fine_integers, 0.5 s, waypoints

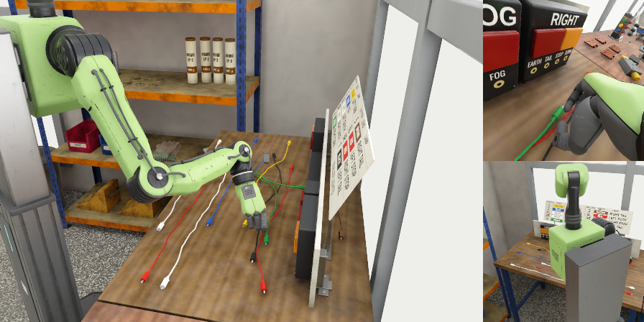R 362 -491 35, 18 -11 -98, -57 -82 -1, 9, tips 17 30 107, 18 64 108, 6 43 74, -10 40 66. Base. Camera -329 -1113 697, 63 64 -44, 71 -70 0
36170,-49147,3456,29349,-9149,3166,876,1733,2982,10670,1761,6400,10769,627,4316,7425,-991,4029,6633,0,0,0

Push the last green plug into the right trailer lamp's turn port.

36363,-48757,3076,25159,-15983,5453,865,1736,2973,10671,1747,6303,10717,542,4337,7407,-993,4027,6552,-1,0,1
